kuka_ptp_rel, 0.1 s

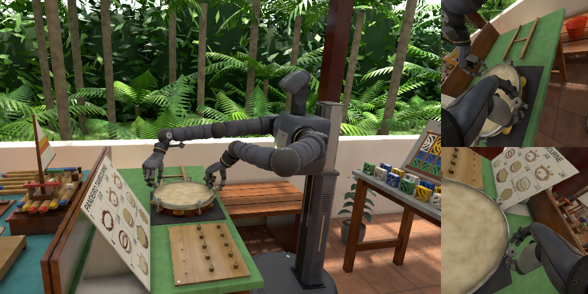R joints 84 0 -78 34 94 -58 -29, 715 39 70, -1 0 -100, 55 84 0, 34, tips 15 23 124, 24 71 125, 7 72 125, -10 41 66, -22 39 59. L joints 94 51 -100 129 61 -55 48, 448 98 69, -1 0 -100, -77 63 0, 34, tips 15 -22 124, 24 -71 125, 7 -71 126, -10 -41 66, -21 -39 59. Torso joints 601. Base. Camera 652 1300 581, -17 -95 -26, -99 17 4

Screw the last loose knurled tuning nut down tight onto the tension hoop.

R: PTP_REL {A1 0.02, A2 -0.21, A3 0.00, A4 -0.31, A5 0.01, A6 -0.02, A7 -0.11}
R: GRIP(34.1)
L: PTP_REL {A1 -0.91, A2 -2.61, A3 0.86, A4 1.06, A5 -3.42, A6 -8.03, A7 11.76}
L: GRIP(33.8)
